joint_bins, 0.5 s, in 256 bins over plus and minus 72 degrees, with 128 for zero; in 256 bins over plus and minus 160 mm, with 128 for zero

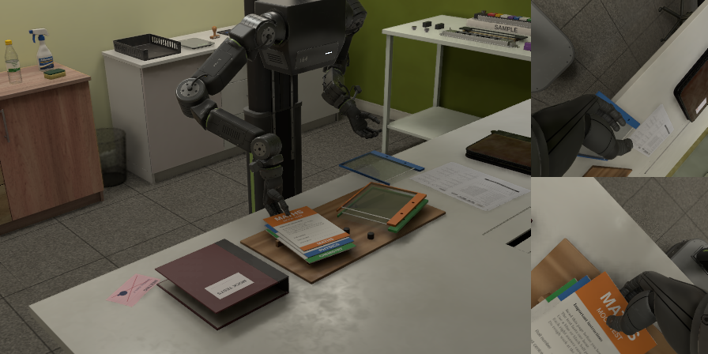R joints -7 62 -15 99 -131 57 16, 445 -448 36, 83 0 -56, -56 -7 -82, 20, tips 12 23 105, 17 55 106, 3 56 105, -11 56 102, -23 58 92. L joints -41 24 -41 134 -61 -61 -122, 273 144 106, 100 4 3, -2 -17 99, 21, tips 13 -22 104, 18 -56 105, 3 -56 105, -10 -57 102, -23 -58 92. Torso joints 753. Base. Camera 1725 -1573 920, -70 58 -41, 65 76 -3

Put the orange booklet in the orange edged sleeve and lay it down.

103 127 144 135 113 97 139 64 128 128 128 128 128 128 128 128 128 128 128 128 128 128 128 128 128 128 128 128 128 128 67 128 128 128 128 128 128 128 128 128 128 128 128 128 128 128 128 128 128 128
